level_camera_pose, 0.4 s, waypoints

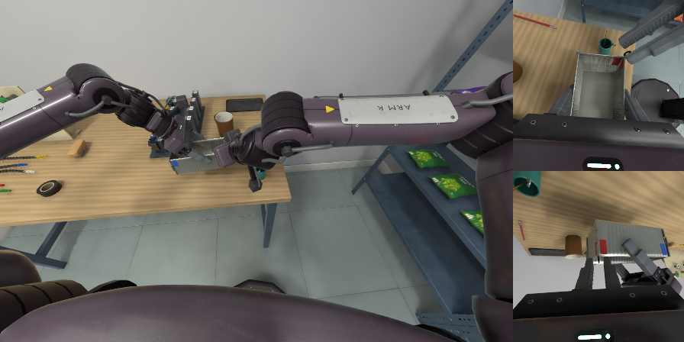R -88 349 365, -44 62 65, -83 -2 -55, 16. L -158 384 391, 60 79 13, 20 0 -98, 70. Base. Head 7 51. Camera 541, 0 78 63, 100 0 0
R478587341456562565417498445016 L460596348560579513520500402070 B500500500 E500500

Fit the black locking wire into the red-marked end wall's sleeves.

R494582340465569564414504449016 L460596348560579513520500402060
